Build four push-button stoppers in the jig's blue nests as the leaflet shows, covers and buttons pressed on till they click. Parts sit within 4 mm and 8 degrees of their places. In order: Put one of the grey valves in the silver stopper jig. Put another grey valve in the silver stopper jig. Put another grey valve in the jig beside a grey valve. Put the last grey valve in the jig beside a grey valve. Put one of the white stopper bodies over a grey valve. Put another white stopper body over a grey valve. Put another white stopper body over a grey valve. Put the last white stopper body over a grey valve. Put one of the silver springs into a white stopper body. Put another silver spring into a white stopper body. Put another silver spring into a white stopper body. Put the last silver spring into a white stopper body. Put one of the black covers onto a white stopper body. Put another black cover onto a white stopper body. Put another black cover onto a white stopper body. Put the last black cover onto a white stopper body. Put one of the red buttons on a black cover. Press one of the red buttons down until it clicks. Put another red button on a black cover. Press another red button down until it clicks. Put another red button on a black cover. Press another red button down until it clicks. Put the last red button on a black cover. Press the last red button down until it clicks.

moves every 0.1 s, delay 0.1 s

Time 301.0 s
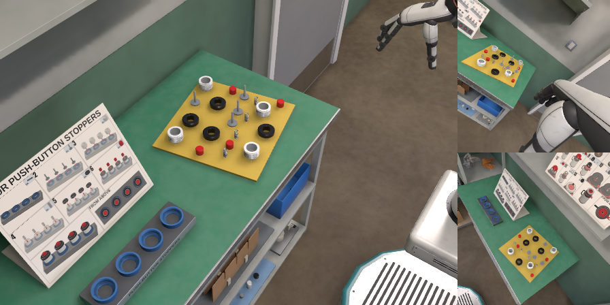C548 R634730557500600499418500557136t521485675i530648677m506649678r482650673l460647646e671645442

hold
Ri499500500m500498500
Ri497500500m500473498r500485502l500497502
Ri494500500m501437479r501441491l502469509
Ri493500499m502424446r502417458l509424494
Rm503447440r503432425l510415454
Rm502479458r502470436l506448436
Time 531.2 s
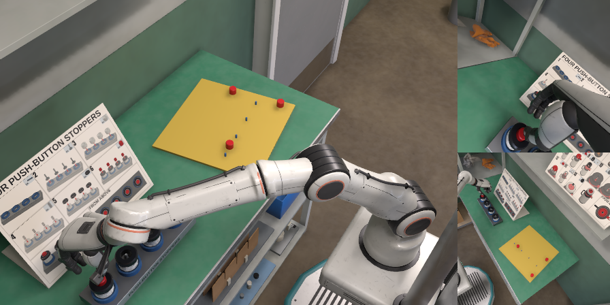C548 R417773397497600501408497538032t521540676i534593678m509593678r486557594l470555585e551705419

R512489523
R519491538t500499500
R523495548500501500500t500501500
R524497549
R524499549500502500500t500501500
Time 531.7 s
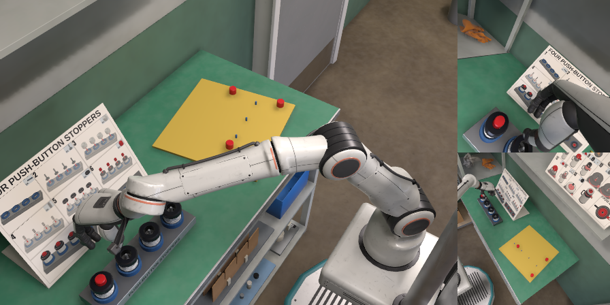C548 R425770415497600502408496539037t521537677i534595678m509595678r486557594l470555585e559695426

R524499550
R525498550
R525498550500502499500
R524499549
R524499550501502500500
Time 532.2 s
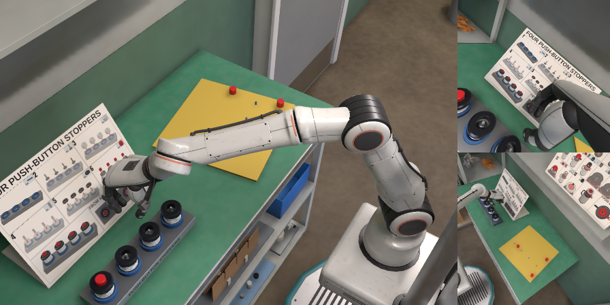C548 R437770442496600501409496541037t521537677i534595678m509595678r486557594l470555585e572685436

R524499550501502500500
R524499550500502499500
R525499551500502499500
R524498549501502500500
R524498550501503500500
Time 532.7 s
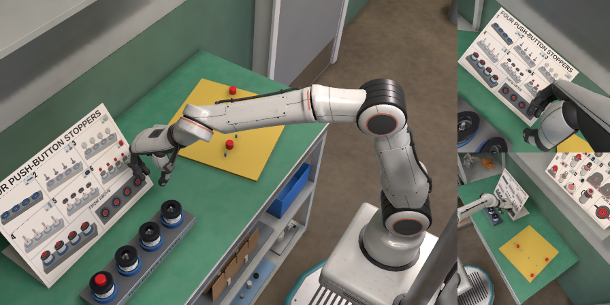C548 R450770470496600501410496544037t521537677i534595678m509595678r486557594l470555585e582681443

R524499550
R524499549500502499500
R525498550500502500500
R525499550501502500500
R524499550501502500500
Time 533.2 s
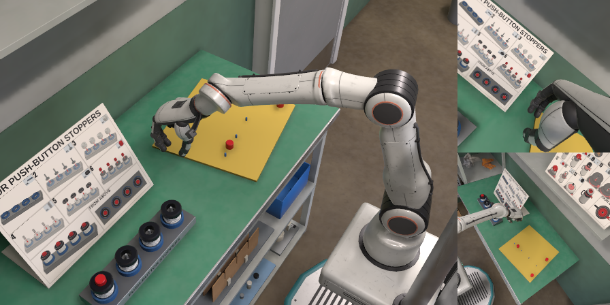C548 R462770498496600501412496547037t521537677i534595678m509595678r486557594l470555585e588679449

R524499550501503500500
R524499549
R524499549500502499500
R524499550500502499500
R524499550501502500500
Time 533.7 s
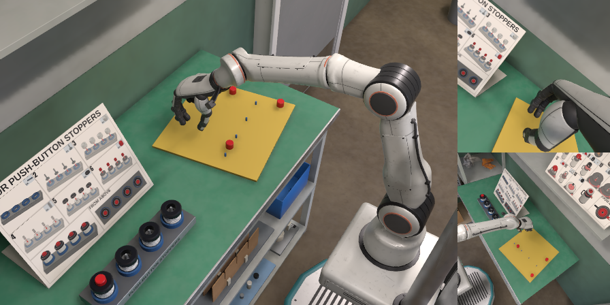C548 R474770525497600501414497550037t521537677i534595678m509595678r486557594l470555585e590679455

R525498550501502500500
R524499549501502500500
R524499549501502500500
R524499548501502500500
R525499549501502500500
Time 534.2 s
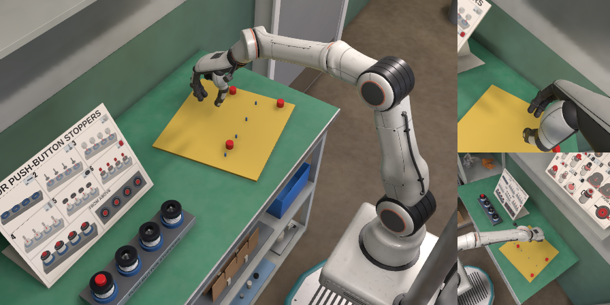C548 R486770553497600501415497553037t521537677i534595678m509595678r486557594l470555585e589682465

R524501550
R523503549500502500500
R524507549
R523513545
R519522539
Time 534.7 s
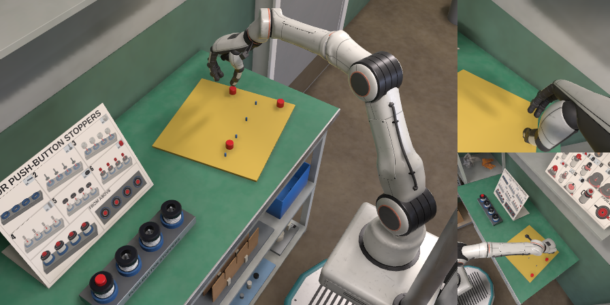C548 R498772580497600501416497555037t521537677i534595678m509595678r486557594l470555585e588689480

R515529532
R509528518502501500500
R504522506
R501512500
hold
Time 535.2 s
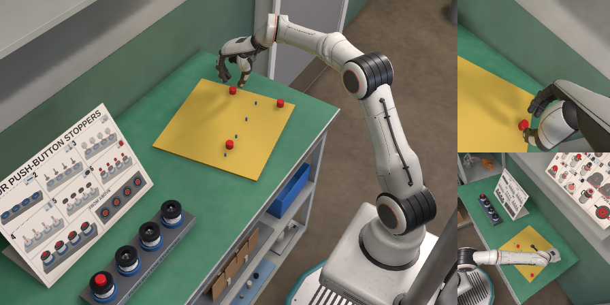C548 R504786592497600501417497555037t521537677i534595678m509595678r486557594l470555585e586697490

hold
hold
hold
hold
R500499498
R499499497
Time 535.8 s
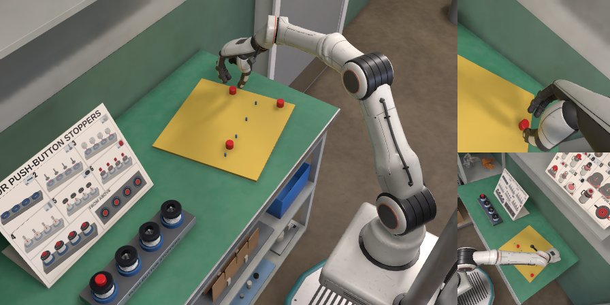C548 R504786592497600502417496556037t521537677i534595678m509595678r486557594l470555585e586697490

hold
hold
hold
R501507500
R501515500499500501500
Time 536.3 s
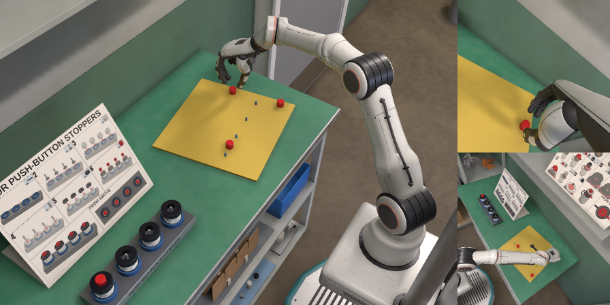C548 R503786592497600502417496556037t521537677i534595678m509595678r486557594l470555585e586696490

R501518500
R500513499
R500507498
hold
hold
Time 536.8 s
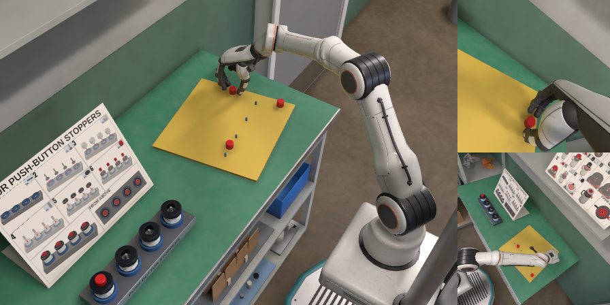C548 R503794592496600501417496556037t521537677i534595678m509595678r486557594l470555585e585698491

hold
Rt500506500i500494500m500494500
hold
Rt500506500i500494500m500494500
Rt500505500i500494500m500494500
Rt500505500i500494500m500494500
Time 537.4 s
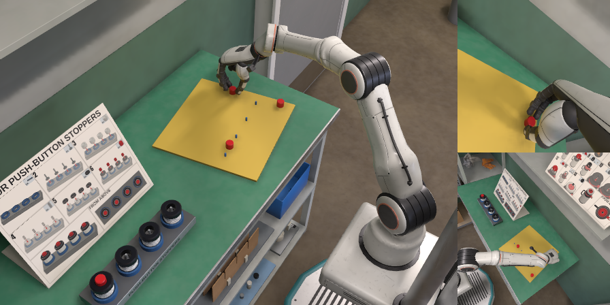C548 R503794592496600501417496556024t521544677i534588678m509589678r486557594l470555585e585698491

Rt500502500i500494500m500498500
Rt500502499i500498499m500498499
Rt500507498i499498499m500496498r500500499l500501499
Rt501510497i499497498m500495497r500500496l501500496
Rt501508498i499497499m500496498l501500496
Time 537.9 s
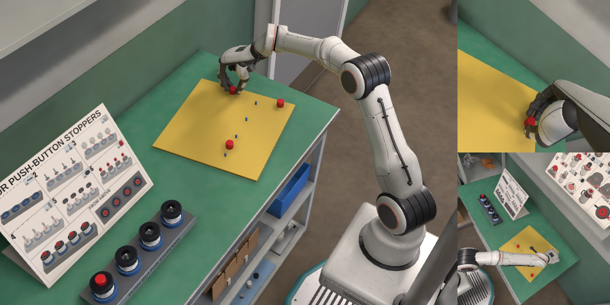C548 R503794592496600501417496556019t521545677i534584678m509586678r486557593l470555584e585698491

R501498500r500500496l501501496
R501497500t500507498r500500496l501501496
R501491499r500500496
R500483499r500501496l500500497
R499472495r499501496l500501497
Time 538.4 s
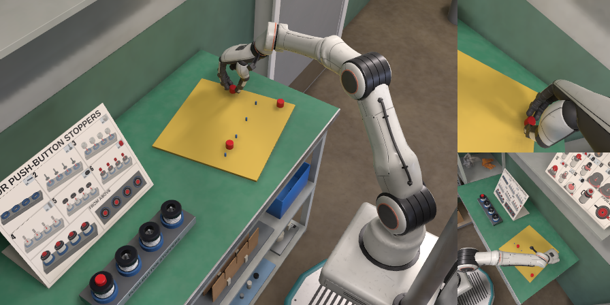C548 R503791592496600501417496556018t522546677i534585678m509586678r486557586l471556578e586698491

R497462489
R492457479r499502498l500501498
R487464467t500509498i500496499m500496499r500502498l500501498
R483474457500500499500m500495499r500502498l500501498
R482483453t500510498r500502498l500501498
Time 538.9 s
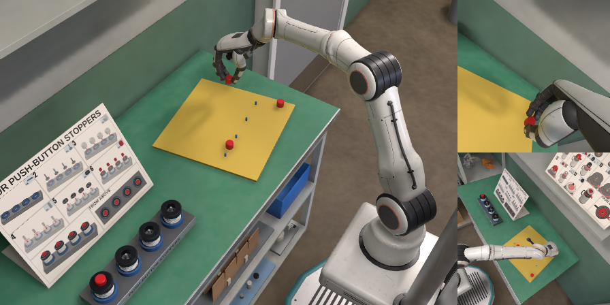C548 R499773581496600502417496556018t522546677i534584678m509586678r486559582l469558574e588691482

R481489450m499494498r499502498
R482495450i499496499l500501499
R481498449
R481499450
R481499450
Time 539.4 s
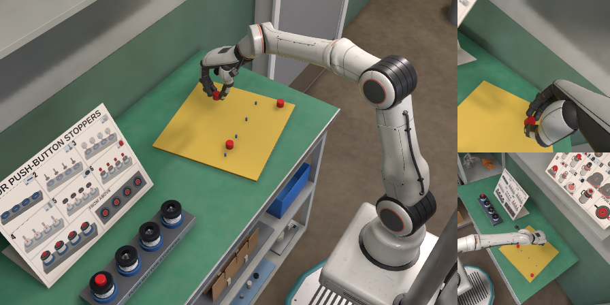C548 R489769553497600502417496556017t522546677i534584678m508586679r485561580l469559572e591682466

R481499450
R481499450
R481499450
R481499450
R481499450
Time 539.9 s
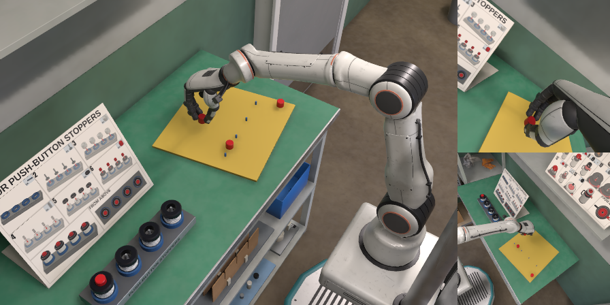C548 R479769526497600503417496556017t522546677i534584678m508586679r485561580l469559572e593678455

R481500450
R481499450
R482499450
R482499450
R482499451
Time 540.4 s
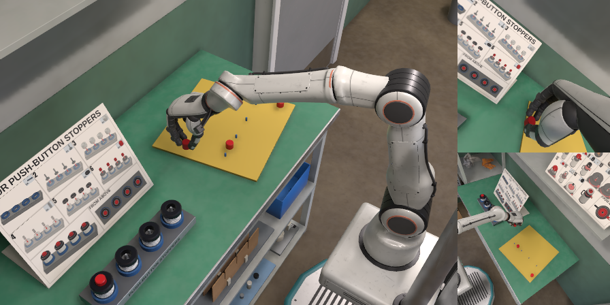C548 R468769498497600503417496556017t522546677i534584678m508586679r485561580l469559572e594677448

R481500450
R481499450t499509497r500500499
R482499450
R482500450
R481499450
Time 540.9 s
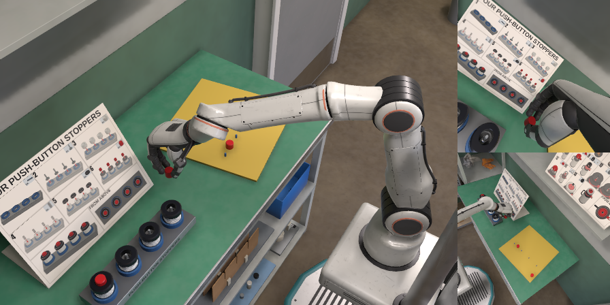C548 R458769471497600503417496556017t521546676i534584678m508586679r485561579l469559572e590678442

R482499451
R482499452
R482500451
R482499451
R482499451
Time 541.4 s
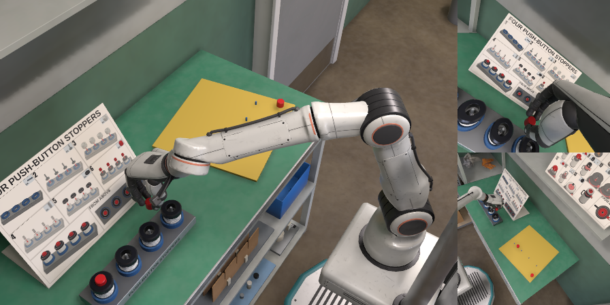C548 R448769443497600503417496556017t521546676i534584678m508586679r485561579l469559572e581681436

R482500451
R482501451
R483501454
R486503462
R491506475
